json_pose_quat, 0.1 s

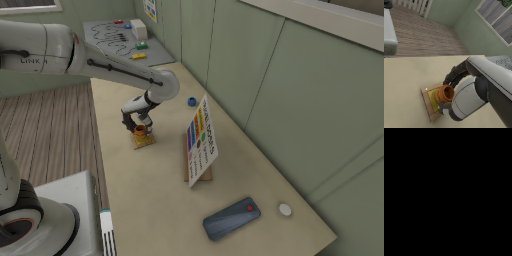R 410 263 59, 0 0 -100, -64 77 0, 44, tips 22 33 176, 33 98 178, 9 99 178, -14 61 79, -31 59 72. Base. Camera 368 -295 625, 32 61 -72, 90 -44 4
{"arm": {"position": [0.410, 0.263, 0.059], "rotation": [0.002, -0.341, 0.940, -0.002], "gripper": 0.044, "thumb": [0.022, 0.033, 0.176], "index": [0.033, 0.098, 0.178], "middle": [0.009, 0.099, 0.178], "ring": [-0.014, 0.061, 0.079], "little": [-0.031, 0.059, 0.072]}, "base": [0.000, 0.000, 0.000]}

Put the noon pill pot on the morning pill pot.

{"arm": {"position": [0.410, 0.263, 0.054], "rotation": [0.001, -0.322, 0.947, -0.002], "gripper": 0.030, "thumb": [0.022, 0.045, 0.174], "index": [0.032, 0.092, 0.177], "middle": [0.009, 0.093, 0.176], "ring": [-0.014, 0.062, 0.079]}}
